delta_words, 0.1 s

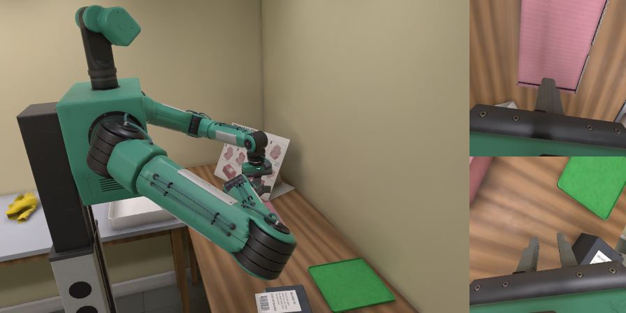R 67 670 928, 40 92 -2, 73 -33 -60, 29. L 56 654 1249, 0 100 -1, -98 0 -21, 0. Base. Camera 807, -2 37 93, 100 5 0

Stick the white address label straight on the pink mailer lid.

R left 35 down 1 near 42 tipnear 7 ccw 10 tipright 10 open 6 L right 0 tipaway 0 open 1 B500500500
